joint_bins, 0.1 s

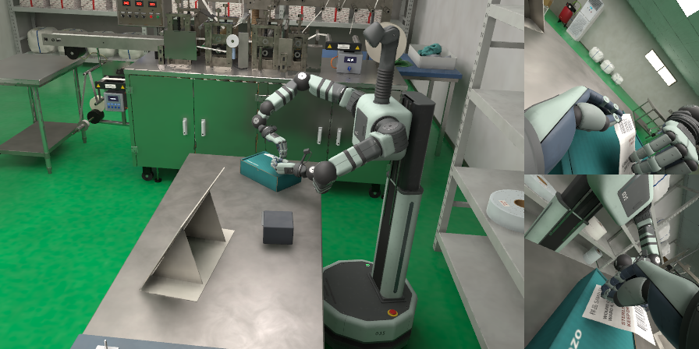R joints 109 39 43 83 31 -75 -151, 422 -176 908, -23 30 -93, -55 75 38, 0, tips 12 37 104, 18 44 106, 3 42 105, -10 42 102. L joints 70 15 49 106 -71 44 -31, 470 -97 929, 31 -95 8, -94 -30 18, 0, tips 12 -39 104, 20 -43 105, 4 -43 104, -9 -36 47. Torso joints 716. Base. Camera 797 1860 1814, -12 -89 -44, -99 12 3

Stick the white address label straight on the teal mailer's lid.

128 129 128 129 128 129 128 0 128 128 128 128 128 128 128 128 128 128 128 128 128 128 128 128 128 128 128 0 128 128 128 128 128 128 128 128 128 128 128 128 128 128 128 128
